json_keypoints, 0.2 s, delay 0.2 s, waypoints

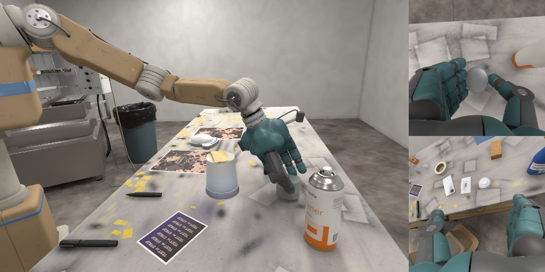R 649 -263 1158, 35 56 -75, 55 -77 -31, 156, tips 0 -96 181, 43 93 184, 14 93 184, -14 93 184, -43 93 184. L 548 729 1019, 34 31 -89, 67 -74 0, 49, tips 0 40 179, 43 -35 183, 14 -35 183, -14 -35 183, -43 -35 183. Camera 916 263 1345, -82 47 -32, 52 85 -8
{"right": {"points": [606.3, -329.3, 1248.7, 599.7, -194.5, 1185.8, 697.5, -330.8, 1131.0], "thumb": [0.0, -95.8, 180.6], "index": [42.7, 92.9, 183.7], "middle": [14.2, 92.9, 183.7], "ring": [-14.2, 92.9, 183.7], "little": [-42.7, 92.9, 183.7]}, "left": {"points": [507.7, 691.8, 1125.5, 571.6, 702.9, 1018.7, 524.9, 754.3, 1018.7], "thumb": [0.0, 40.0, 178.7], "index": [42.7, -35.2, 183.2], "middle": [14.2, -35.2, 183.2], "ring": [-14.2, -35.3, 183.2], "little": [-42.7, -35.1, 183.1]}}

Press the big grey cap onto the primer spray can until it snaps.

{"right": {"points": [605.6, -329.6, 1249.0, 599.2, -194.8, 1186.2, 697.0, -331.0, 1131.4]}, "left": {"points": [537.5, 628.0, 1252.1, 596.7, 638.0, 1144.6, 564.2, 683.0, 1145.1], "thumb": [0.0, 12.7, 170.7], "index": [42.7, -22.4, 180.2], "middle": [14.2, -21.5, 180.2], "ring": [-14.2, -21.5, 180.2], "little": [-42.7, -22.4, 180.2]}}
